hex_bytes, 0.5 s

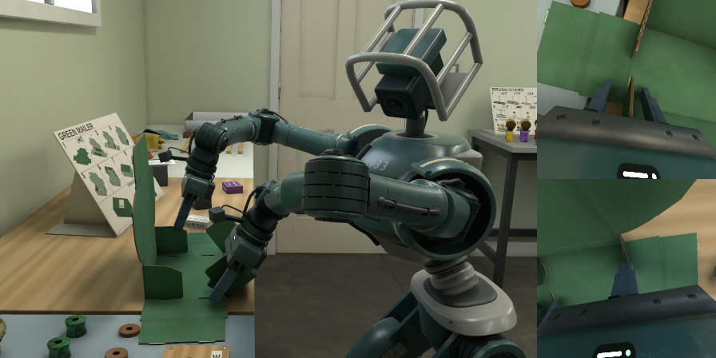R -196 399 1210, -35 94 -6, -16 0 99, 0. L -94 457 985, -54 84 -7, -13 0 99, 50. Base. Camera 481, 0 23 97, 100 -2 0

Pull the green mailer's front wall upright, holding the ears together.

8097FC7FB800800800FEF9E38189237F68058058B1800800800
